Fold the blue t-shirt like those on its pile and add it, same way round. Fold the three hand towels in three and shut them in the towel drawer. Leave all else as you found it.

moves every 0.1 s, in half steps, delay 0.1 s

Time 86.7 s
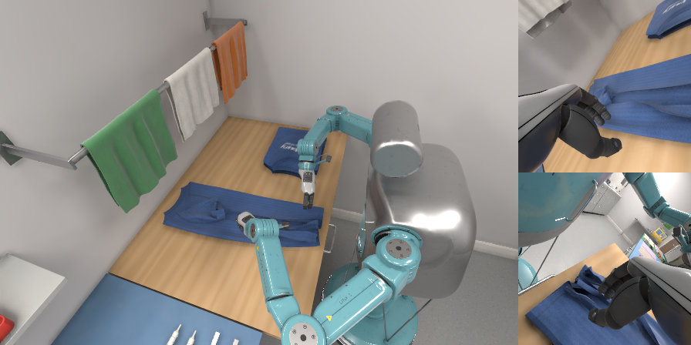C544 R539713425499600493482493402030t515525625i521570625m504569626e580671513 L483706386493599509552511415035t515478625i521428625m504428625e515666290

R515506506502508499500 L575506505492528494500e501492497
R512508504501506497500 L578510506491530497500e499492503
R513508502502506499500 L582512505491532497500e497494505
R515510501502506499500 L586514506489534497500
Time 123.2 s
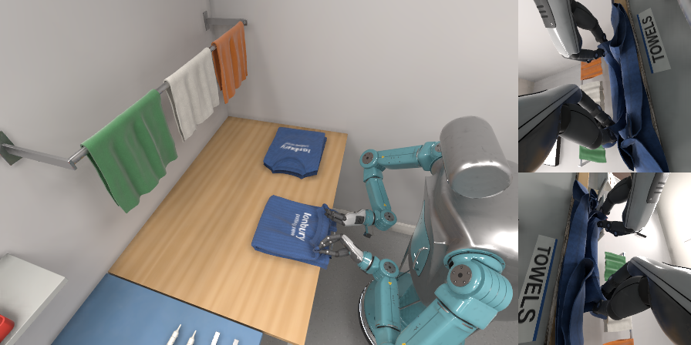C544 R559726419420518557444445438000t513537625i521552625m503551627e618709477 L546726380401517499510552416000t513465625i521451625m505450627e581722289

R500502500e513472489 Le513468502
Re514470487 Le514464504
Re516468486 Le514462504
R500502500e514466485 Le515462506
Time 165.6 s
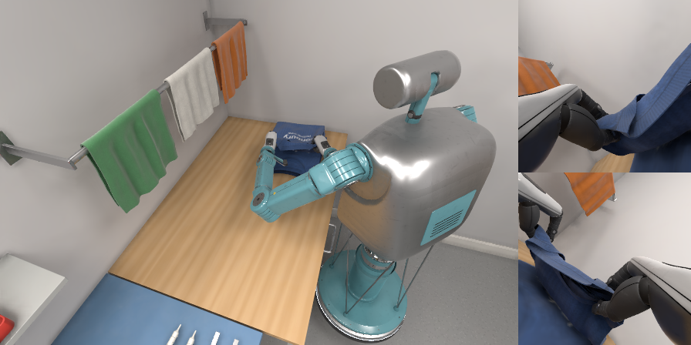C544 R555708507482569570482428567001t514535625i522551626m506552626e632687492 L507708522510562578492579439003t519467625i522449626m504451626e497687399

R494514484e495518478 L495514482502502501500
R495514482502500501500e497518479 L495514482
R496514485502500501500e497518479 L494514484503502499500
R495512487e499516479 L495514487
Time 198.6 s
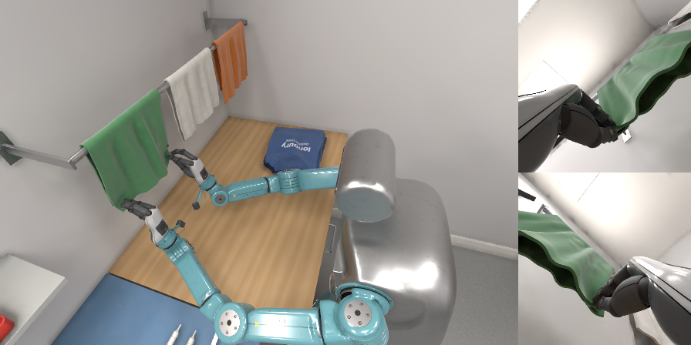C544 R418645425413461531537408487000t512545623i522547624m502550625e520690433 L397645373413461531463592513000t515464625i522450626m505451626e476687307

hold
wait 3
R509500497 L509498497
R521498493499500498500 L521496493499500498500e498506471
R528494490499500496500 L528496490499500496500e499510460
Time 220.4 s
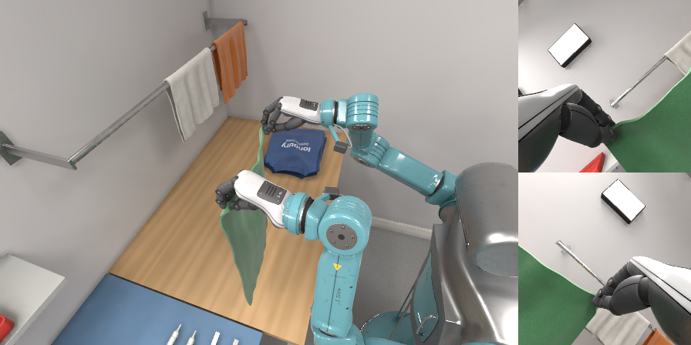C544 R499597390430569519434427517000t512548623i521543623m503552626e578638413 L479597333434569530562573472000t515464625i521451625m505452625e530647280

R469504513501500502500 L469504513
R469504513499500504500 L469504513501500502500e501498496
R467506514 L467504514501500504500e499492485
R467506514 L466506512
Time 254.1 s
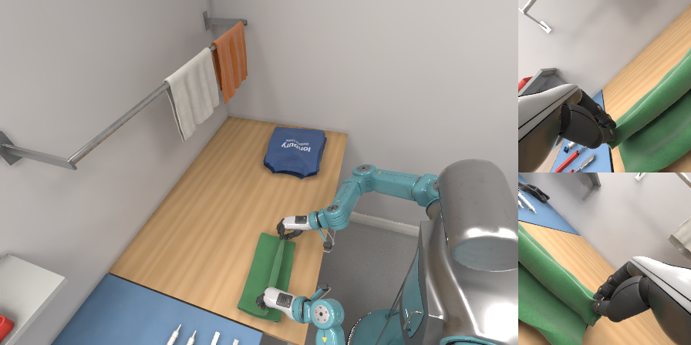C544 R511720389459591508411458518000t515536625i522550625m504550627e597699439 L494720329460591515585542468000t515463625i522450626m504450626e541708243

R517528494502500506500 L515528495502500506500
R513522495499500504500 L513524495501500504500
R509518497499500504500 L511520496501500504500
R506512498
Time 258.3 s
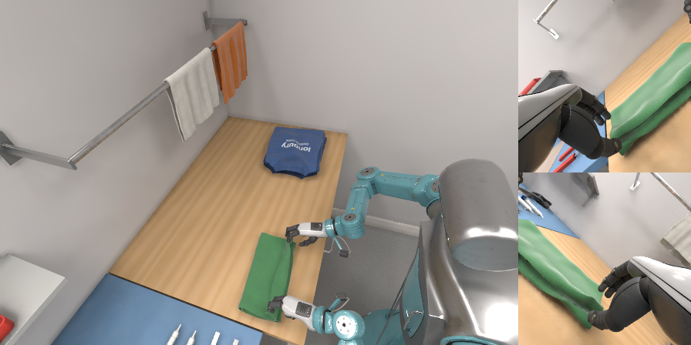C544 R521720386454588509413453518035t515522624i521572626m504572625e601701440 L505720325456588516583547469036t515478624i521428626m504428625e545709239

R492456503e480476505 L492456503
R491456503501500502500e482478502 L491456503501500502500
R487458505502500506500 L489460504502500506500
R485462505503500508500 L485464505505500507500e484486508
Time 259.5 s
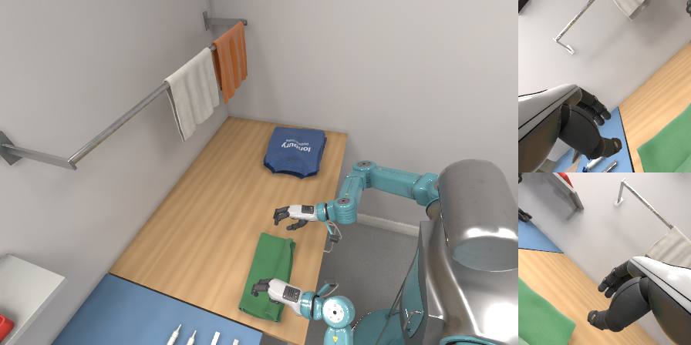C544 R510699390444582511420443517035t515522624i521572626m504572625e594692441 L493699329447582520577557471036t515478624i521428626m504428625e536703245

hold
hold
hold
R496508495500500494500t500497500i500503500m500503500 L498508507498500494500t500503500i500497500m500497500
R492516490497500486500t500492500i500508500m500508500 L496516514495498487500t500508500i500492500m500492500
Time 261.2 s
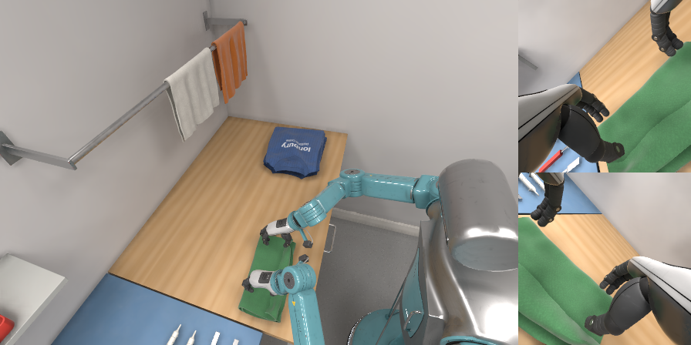C544 R503718382498600500403498523051t515514624i522580626m504580625e578690427 L490718340498600501595502468051t515486624i521420626m504420625e529700266

R500532500 L500532500
R500530500499500498500 L500530500
R500528500 L500526500
R500524500 L500524500
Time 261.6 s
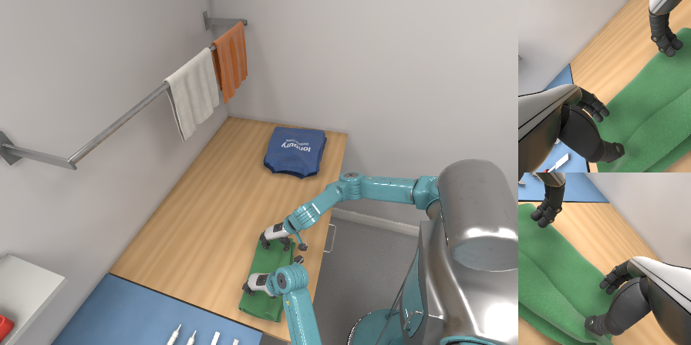C544 R503726382505600499403505523051t515514624i522580626m504580625e578693425 L491726340504600499595496468051t515486624i521420626m504420625e531703267

R500520500 L500520500
R500516500 L500516500
R500510500 L500510500
hold
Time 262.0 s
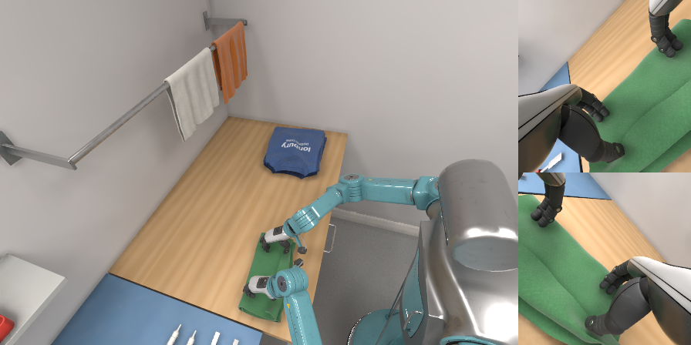C544 R503730382504600499403505523052t515513624i522580626m504580625e579694425 L490730340504600499595496468052t515486624i521420626m504420625e532704267

hold
Ri499500500 L500504500499500498500
R498504501499500498500 Lm500499500
L500502500499500498500t500501500
Ri500501500
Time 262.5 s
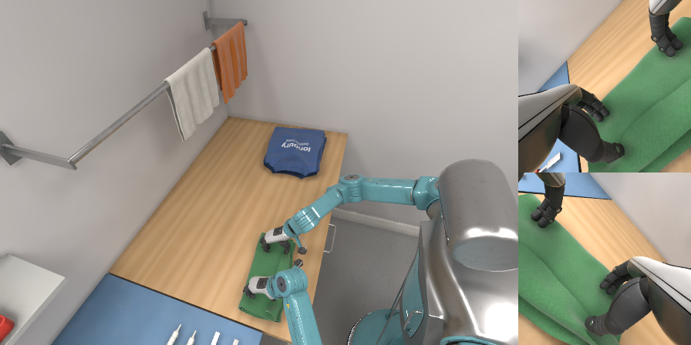C544 R503730382505600499403505523052t515513624i521580625m504580625e579694424 L491730340505600498595495468052t515486624i521420626m504420625e532704267

Rm500501500
Lm501500500
hold
R500504500t501497501i500504500m500504501 Lt500503500i500497499m501497500
R504504499t501491500i500510499m500511500 L502502499t500510500i500490499m500490500
R506502498t501483500i500518499m501519500 L506502498t500518500i500483499m500482500
R506504500t501476498i500524498m501525498 L506504498t500525498i500479499m500475499
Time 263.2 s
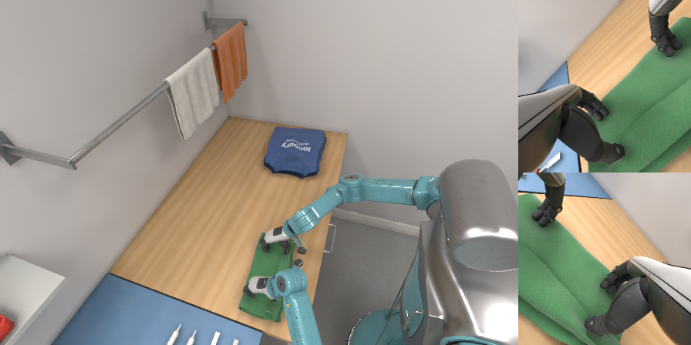C544 R504730381505600499403505523060t515510625i521585625m504585625e579694425 L491730340505600498595495468062t515491624i521414625m505415625e532705267

R506504500t501471494i501526495m501529497 L506504498t500527494i500478497m500472497
R508504499500500500500t501475492i501520493m500525496 L506502498501500502500t501521493i500482496m500476496
R508504497i500511495m500517497 L505502496t500507498i500488495m499483497
R506502498501500502500t499501501i500498502 L506500498t500496502i500497498m499492498
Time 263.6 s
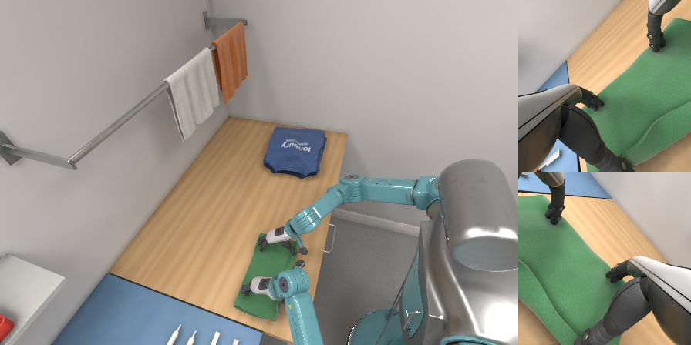C544 R505730381505600499403505524096t517480619i521614620m505617622e580695425 L492730340504600499595496468096t516520619i521388622m505384623e532705265

R506500498t499509505i500491505m499500501 L506500498t500492504i500505502m499499500
R506500498t499510505m499496502 L506500498i500507504m500504502
R506502498i500493503m499493502 L506500498m500507502
R508502499500500500500i500495502m500491502e503496508 L506500498501500502500t500498501i500505502m500508503
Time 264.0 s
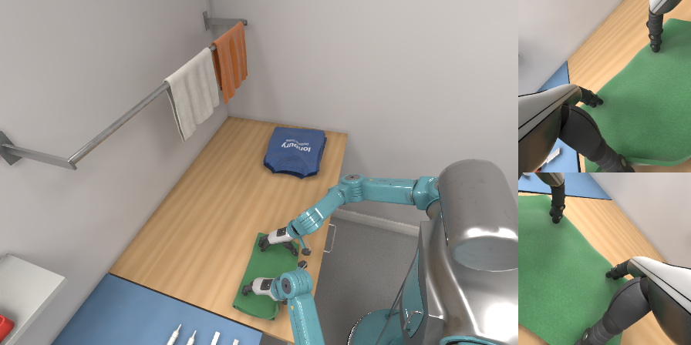C544 R506730381504600499403504524096t515486622i521608623m504619623e581696426 L494730339504600499595496468096t516514623i521391623m504382623e533706265

R508502499m500491502 L508502497m500509502
R508500497m500491502 L508502497m500508502
R506502498500500500500m500492502 L506502498m500507501
R506502500m500493501 L506502498500500500500i500501500m500506501
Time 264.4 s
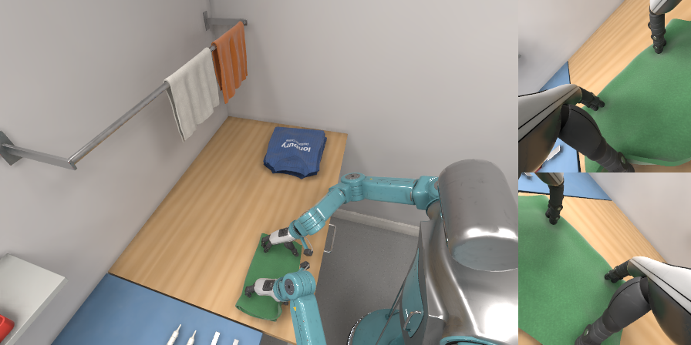C544 R508730380503600499403503523096t515488623i521605625m504610625e581695427 L495730339503600499595497468096t516512623i521395624m504390625e533706264

R508502499500500500500m500494501 L508502497m500505501
R508502499 L508500497500500500500m500505501
R506502498500500500500 L506500498
R504502499i500501500m500496501 Li500499500
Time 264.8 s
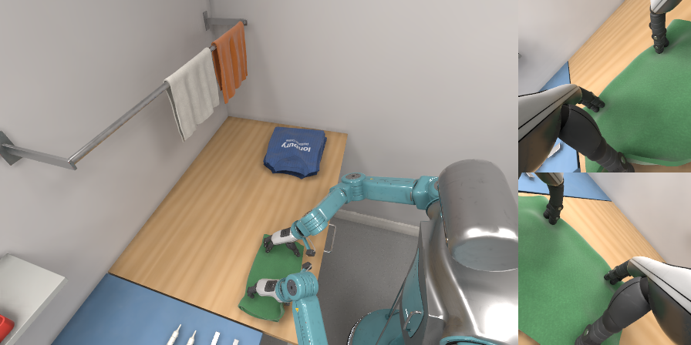C544 R509730380502600499403502523096t515488623i521604625m504606625e582696427 L496730338502600499595498468096t516512623i521396624m504394625e534707263

hold
Li500501500m500502500
Ri499502499m499497501 L500502500i500503500
Ri499503499 Li500503501m500501500
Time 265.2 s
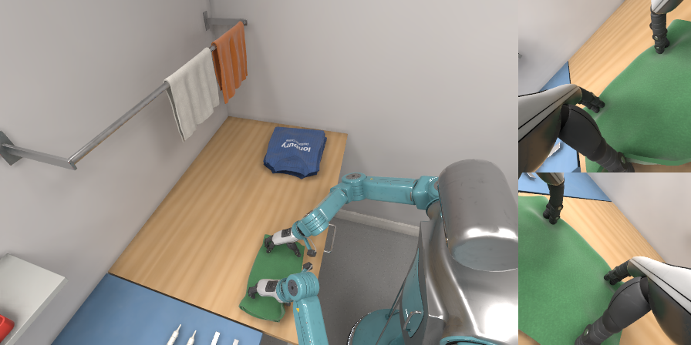C544 R510730380502600499403502523096t516488623i521603625m504606625e582696428 L497730338502600499595498468096t516512623i521396624m504395625e534707263

Li500503501
Ri500504499 Li500504501
Ri500503499 Li500505501m499500500
Li500505501
Ri501502499 Li500505501m500499500
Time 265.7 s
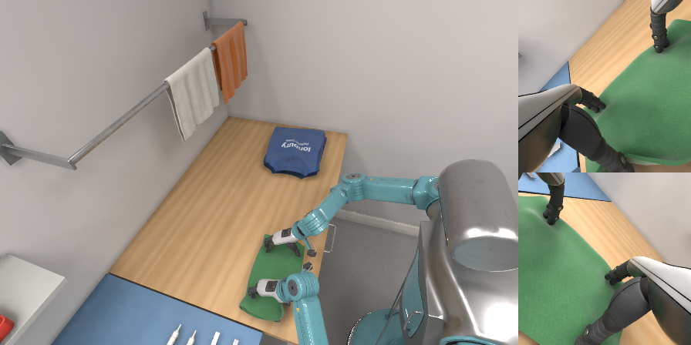C544 R510730380502600499403502523096t516488623i521607624m504606626e582696428 L497730338502600499595498468096t516512623i521401625m504395625e534707263

Rm500498500 Li500505501
hold
Li500504501m500499500
Li499504501
Lm500498500
Li499504501
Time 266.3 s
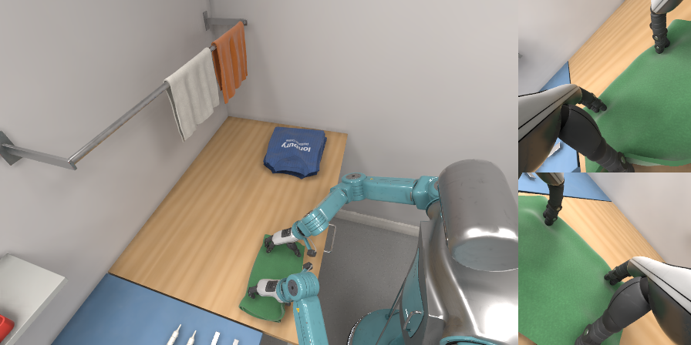C544 R510730380502600499403502523096t515488623i521604625m504605625e582696428 L497730338502600499595498468096t516512623i520405627m504394625e534707263

Ri500504499m500499500
hold
Li500502500
Rm499499500 Li500501500m499499500
hold
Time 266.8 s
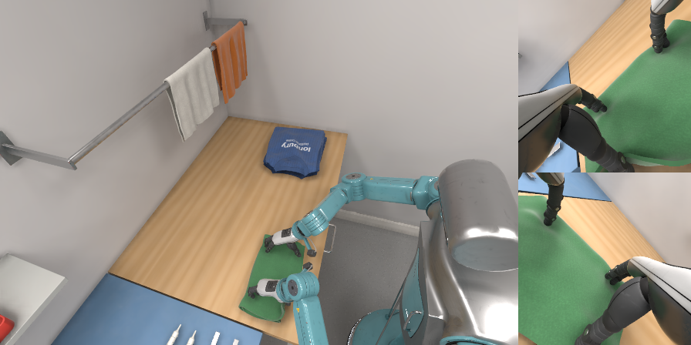C544 R510730380502600499403502523096t515488623i521608623m504606625e582696428 L497730338502600499595498468096t516512623i521406627m504393625e534707263

Rm499500500 Li501500500
hold
Ri500499500
Rm500500501 Li500499500
Ri500499501
Lm500501500
Ri500498501
hold
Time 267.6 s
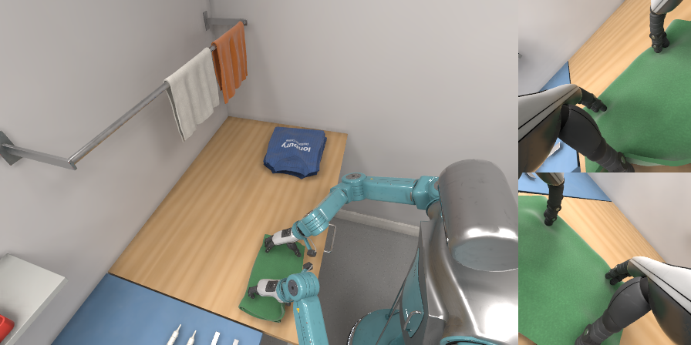C544 R510730380502600499403502523096t515488623i521607624m504606626e582696428 L497730338502600499595498468096t516512623i521405627m504393625e534707263

Li500499500
Ri501498501
hold
Li500498499
Ri500498500m500500499 L500500500
L502492499i500497499m501501500
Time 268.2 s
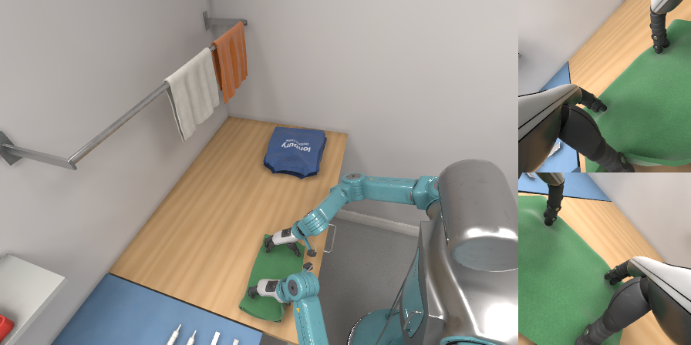C544 R510730380502600499403502523096t515488623i522605624m504606626e582696428 L497730338502600499595498468096t516512623i521404626m504393625e534707263

L504486499
Rm500501500 L506482498i500498500
Ri499500500 L512480498i500494499
Ri499499500 L518478496i500493499m499500500
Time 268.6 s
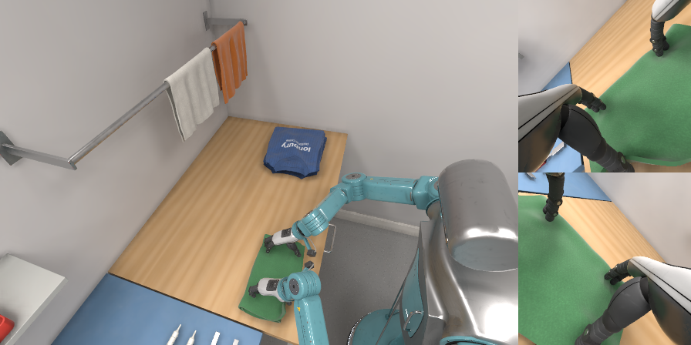C544 R510730380502600499403502523096t515488623i522605624m504606625e582696428 L498727338502600499595497468096t516512623i521401626m505394625e533706263

Ri499497501 L518476496
Ri499495501 L515474495i500498499
Ri500494502m500500501 L513474495
Ri500494502 L511472496
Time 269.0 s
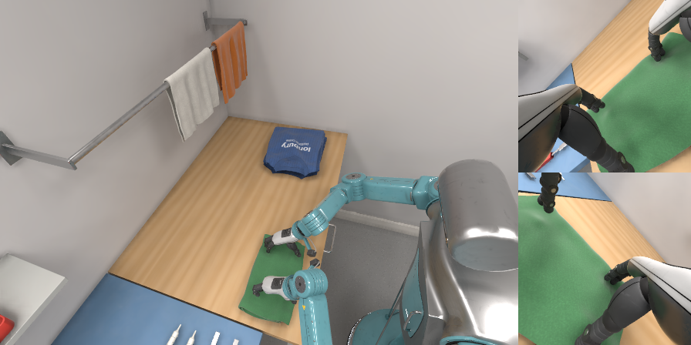C544 R510730380502600499403502523096t515488623i521601625m504606625e582696428 L502721336502600499595498468096t516512623i521398625m504394625e532705264

Ri500494502 L510472499e490484501
Ri500494501 L508474497
Ri500495501 L506476498
L504478499
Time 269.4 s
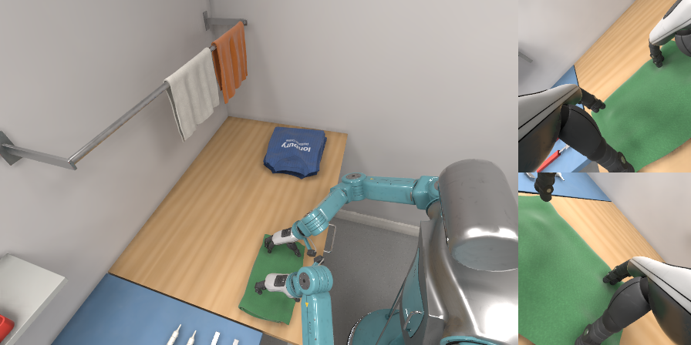C544 R509730380502600499403502523096t515488623i521596626m504606626e582696428 L504715336502600499595498468096t516512623i521399626m504394625e530702265

L503482501e491484499
Le492486496
Rm500501499
hold
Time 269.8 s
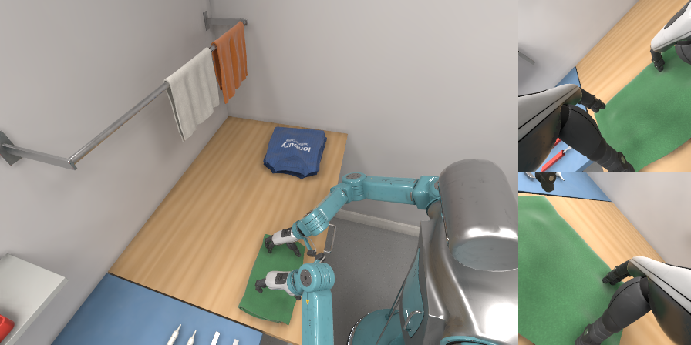C544 R509730380502600499403502523096t515488623i521596626m504606625e582696427 L504713336502600499595497468096t516512623i521399626m504394625e529700265

hold
R502490499t500503501i500496501m500496500 L500498500t500492501i500501500m500504500
R502480499t500509501i500493499m500490500 L500496500t500486501i500507500m500510500e494488494
R502472499t500511501i500493499m500487500 L500494500t500485501i500508499m500512500e490482491
R502468499t500512500i500495498m500487500 L498494501t499488500m500512500e491482493
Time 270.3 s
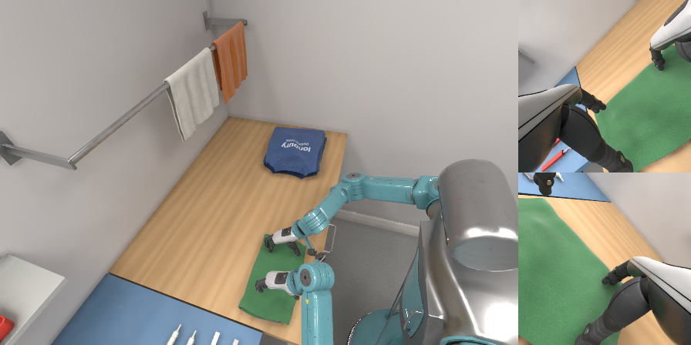C544 R510728380502600499403502523091t516491624i521592627m504602625e582695428 L504713336503600499595497468090t516505624i521402627m504398625e528699264

R502466499t499511500i500499499m500494500 L500494500t499494500i501507499m500510500e494484494
R500464500t499505500i500499500m500495501 L500490500i501505500m500505500e492482494
R500462500t500507500i500496500m500497500 L500488500t500497500i500502500m501500500e492482494
R500462500501500502500t501519500i500487500m500493500 L500488500501500502500t501493500i500502500m500501500e492482494
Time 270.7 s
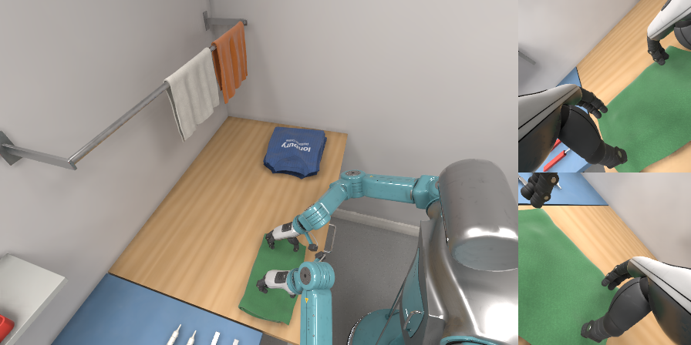C544 R510720380502600499403502523069t515505624i521587625m504590625e580691428 L504711336502600499595497468067t515494624i521412625m504411625e526694263

R502458499503502509500t500501500i500499500m500499500 L499484498503500509500t501500500i500501500m500502500
R503456501506502517500i501504500m500499500 L499480498506500517500t500502500
R501454504505502521500 L498476501507500521500
R501454504506504523500t500496500 L496474501508502525500
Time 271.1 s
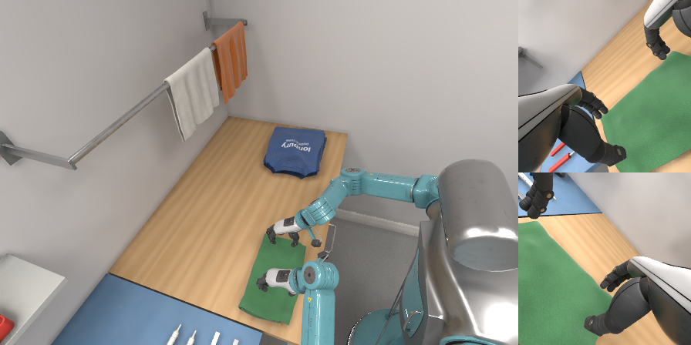C544 R510712380495600502403495524060t515510625i521584625m504587625e579688429 L503707336496600502595505468064t515492624i521413625m504413625e526692261

R501452508507504527500i500501500 L492468501509502526500
R499452511509504526500 L489464498509500526500
R498450511509502526500 L485458501509500526500
R498448511508502529500e505482515 L484456501510500528500
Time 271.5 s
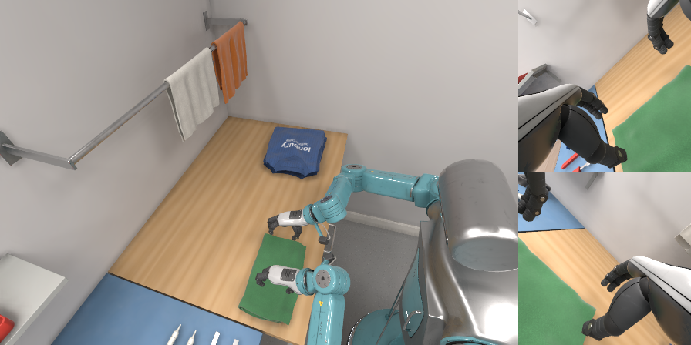C544 R509700382474596508407473526065t515506625i521587625m504587625e580686432 L501699336474596509591527469065t515493624i521413625m504413625e525691258

R496448514508504529500e508482516 L482452502510500528500
R495450516508504529500 L480450503510500528500
R495450516509504531500 L479450501510500530500
R495452516509504531500 L480452503510500530500
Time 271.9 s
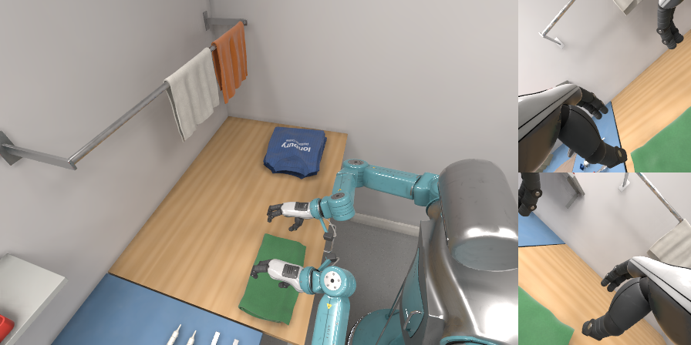C544 R508688386454588515416452526065t515506625i521587625m504587625e582683435 L496688337455588516583548472065t515493624i521413625m504413625e525688256

R494452515509504531500 L480452503509500531500
R494454513510504530500 L482454502509500533500
R494458513511502532500 L484458501511500532500
R493458511511502532500e508494512 L486462503511502532500
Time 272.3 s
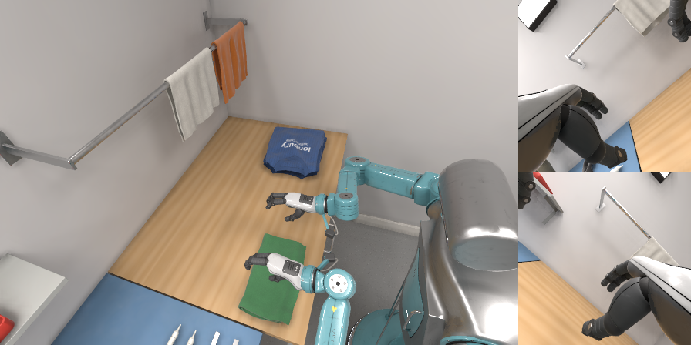C544 R506677389436573522431432524065t515506625i521587625m504587625e584682437 L491677338435573522569568476065t515493624i521413625m504413625e525688254

R494460508509500533500e508494512 L486462503511502532500
R494460508511500532500 L485462501511500532500
R495462510511500532500 L486464503511500532500
R493462511511500532500 L486466503511500532500
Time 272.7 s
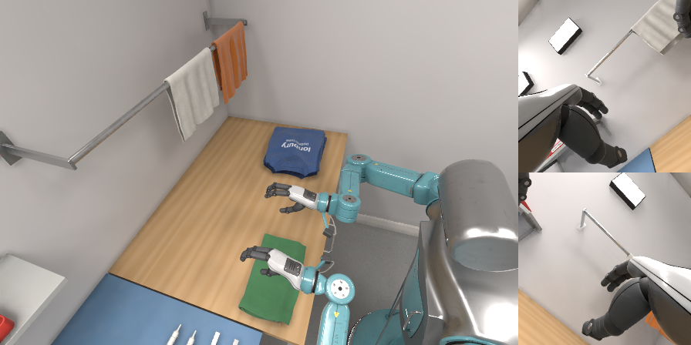C544 R504669391422556527447417518065t515506625i521587625m504587625e585681438 L488669338422556527553583481065t515493624i521413625m504413625e526688252

R493466509511500532500 L488468502511500532500
R493466509511500532500 L488468502511500532500
R493466509510500530500e506500506 L486468503511500532500
R493470509510500530500e506498504 L486470503510500530500
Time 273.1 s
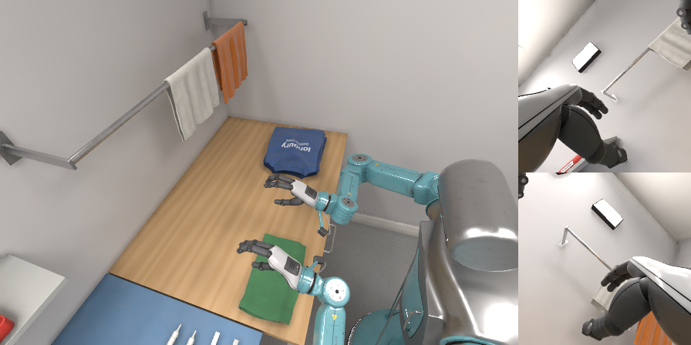C544 R502660393411533531468406511065t515506625i521587625m504587625e587683440 L485661339411534531532594489065t515493624i521413625m504413625e527691251

R493470509510500530500e505500502 L488470502510500528500
R493472509510500528500 L490472501510500528500
R492474507509500526500 L489474504512500528500
R492476507509500526500 L489474504511500526500e496500508
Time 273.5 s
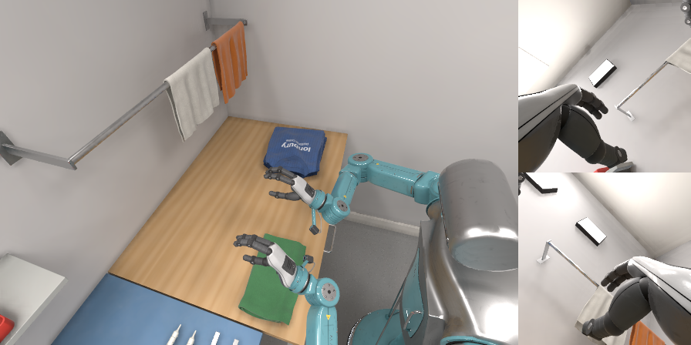C544 R500652396406508533492400503065t515506625i521587625m504587625e588683440 L481653340406508533508600497065t515493624i521413625m504413625e528692252

R492478507509498526500 L491476503508500525500
R491478505508498525500 L490476501508500525500
R493480505508500523500 L491478503508500525500
R493482505508500523500 L490480501508500523500
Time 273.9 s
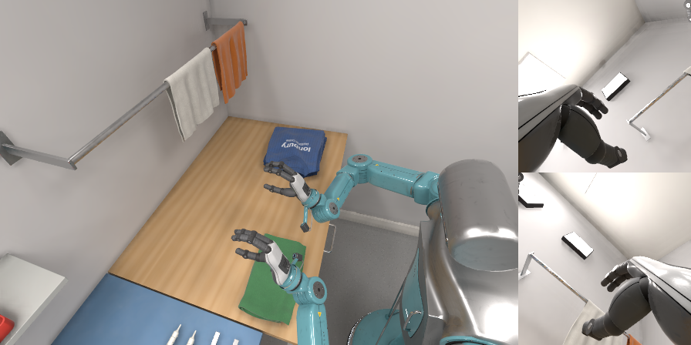C544 R499647397406490532509400497065t515506625i521587625m504587625e587684440 L479647340406491533491600503065t515493624i521413625m504413625e527692253

R491484505507500521500e492494494 L491482503505500521500
R491484505507500519500e489492493 L492482503507500519500
R493484505505500520500e491494493 L492482501506500517500
R493486505504500518500e491498493 L492484501506500517500
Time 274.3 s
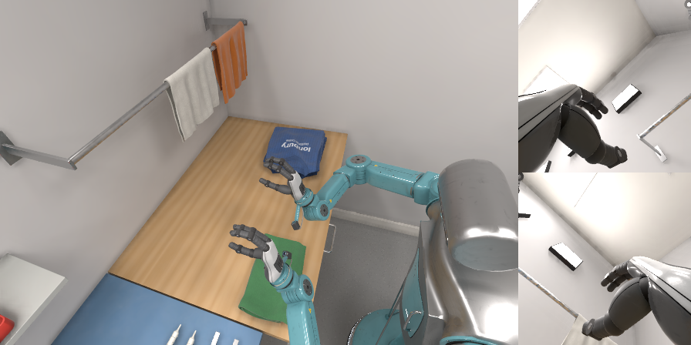C544 R497642398409472532526404491065t515506625i521587625m504587625e585683438 L478642341409472531474596509065t515493624i521413625m504413625e526692257

R495486504505500515500 L492486501506500517500
R495490504505500513500 L494490502505500513500
R497494503503500508500 L499492503503500508500
hold
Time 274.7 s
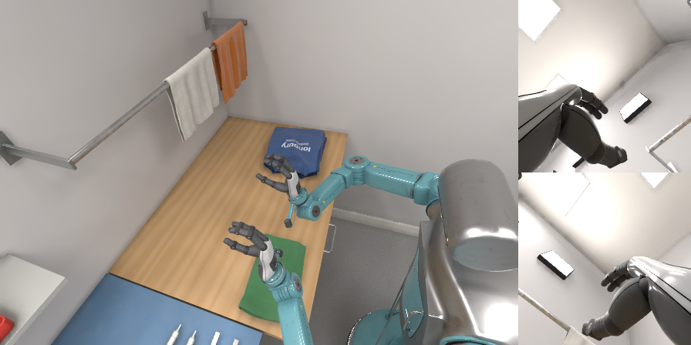C544 R496639399413461530536408488065t515506625i521587625m504587625e583683436 L476639341413462530464592512065t515493624i521413625m504413625e525691259

hold
R500500500500500500500
B501500500
B503496500
B507488500
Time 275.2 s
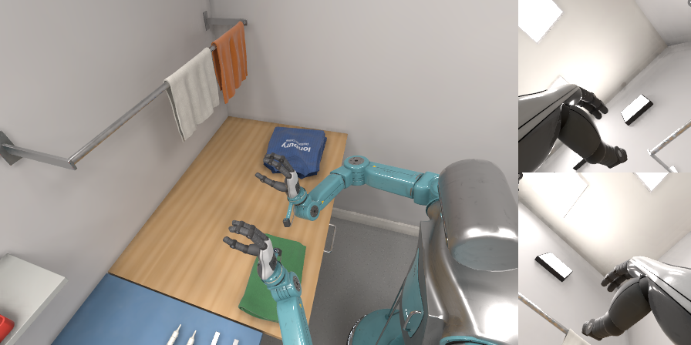C544 R496638399413461530537408487065t515506625i521587625m504587625e583683437 L476638341413461530463592513065t515493624i521413625m504413625e525691260

B512480500
B518472500
B522465500
B526459500
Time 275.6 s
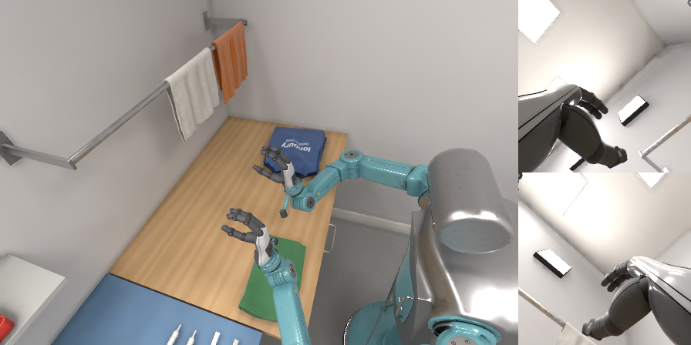C544 R493639413413461530537408487065t515506625i521587625m504587625e580683450 L473639355413461530463592513065t515493624i521413625m504413625e522691273

B529454500
L498500501 B531450500
B533447499
B535445499
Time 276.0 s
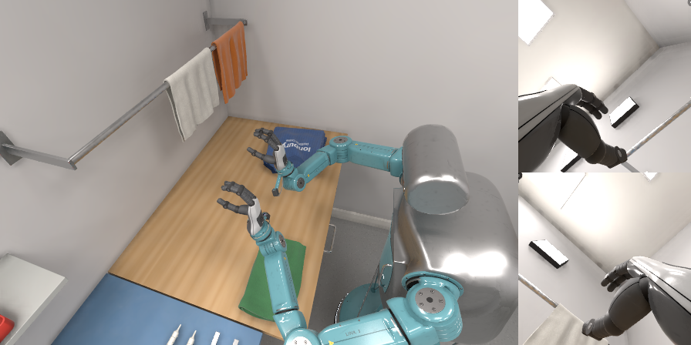C544 R487639439413461530537408487065t515506625i521587625m504587625e575683476 L467639381413461530463592513065t515493624i521413625m504413625e516691299

B535444500
B535444500
B534446500
B533448500
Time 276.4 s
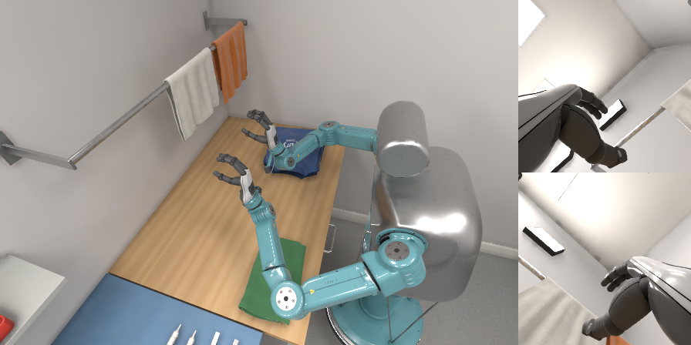C544 R481639468413461530537408487065t515506625i521587625m504587625e568683505 L461639410413461530463592513065t515493624i521413625m504413625e510691328

B530452500
B527457500
B523463500
B519469500
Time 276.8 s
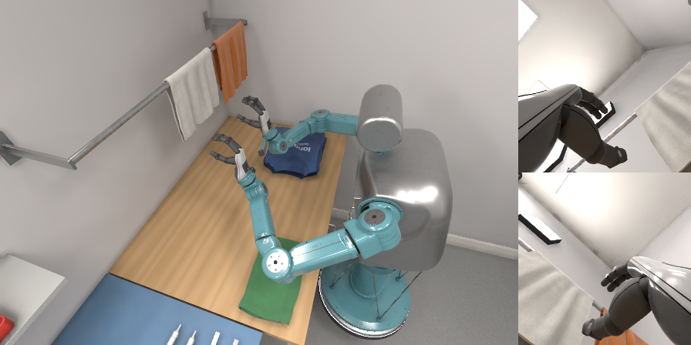C544 R475639491413461530537408487065t515506625i521587625m504587625e563683528 L455639433413461530463592513065t515493624i521413625m504413625e505691351

B515476500
B510484500
B505493500
hold
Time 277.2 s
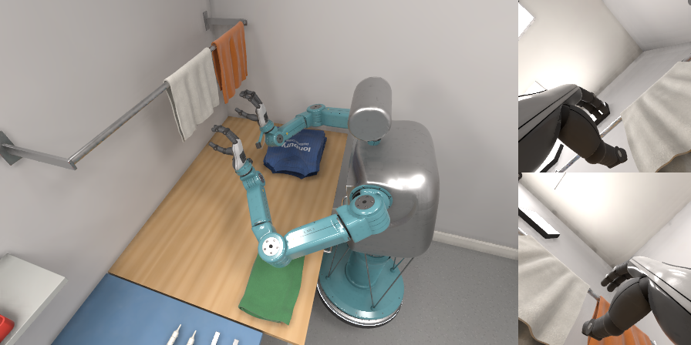C544 R473639500413461530537408487065t515506625i521587625m504587625e561683536 L453639442413461530463592513065t515493624i521413625m504413625e503691359

hold
hold
hold
hold
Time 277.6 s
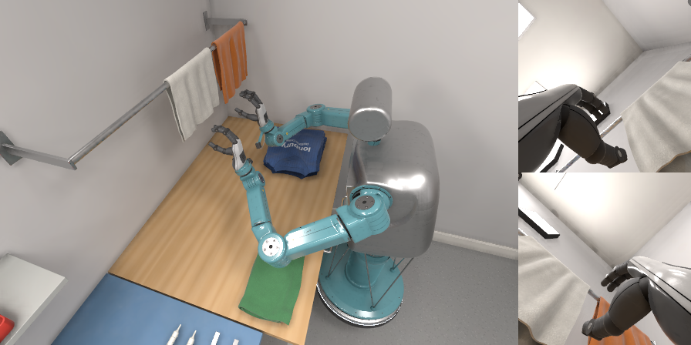C544 R473639499413461530537408487065t515506625i521587625m504587625e561683536 L453639441413461530463592513065t515493624i521413625m504413625e503691359

hold
E500497
E500479
E500448
E500418
E500399
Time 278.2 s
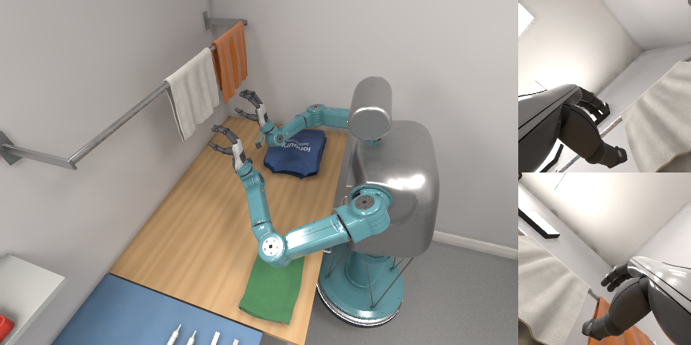C544 R473639499413461530537408487065t515506625i521587625m504587625e561683536 L453639441413461530463592513065t515493624i521413625m504413625e503691359

E500401
E500422
hold
hold
